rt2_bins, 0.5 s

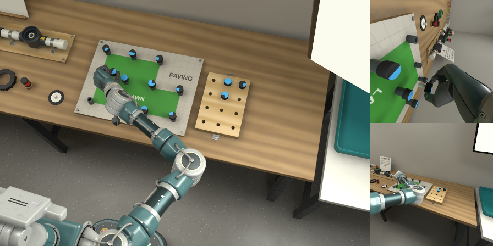R 674 81 111, 82 -3 -57, 3 100 0, 12, tips 15 27 124, 15 65 125, 6 45 63, -10 42 56, -22 42 51. Base. Camera 85 -434 1489, 31 14 -94, 24 -97 -6

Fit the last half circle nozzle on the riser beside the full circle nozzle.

0 132 181 114 128 127 157 255 128 128 128 128 128 128 128 128 128 128 128 128 128 128 128 128 128 128
